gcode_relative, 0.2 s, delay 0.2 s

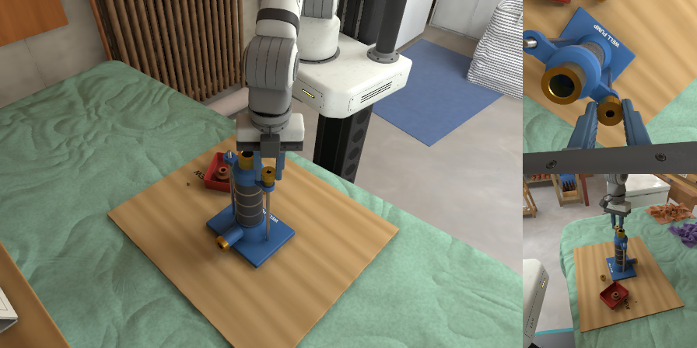R 493 343 1032, 0 0 -100, -79 61 0, 26. Camera 814 734 1538, -43 -56 -71, -79 61 0

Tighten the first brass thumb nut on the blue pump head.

G91 G1 X0.0 Y0.0 Z0.0 A-0.2 B-0.2 C20.0 S41.2
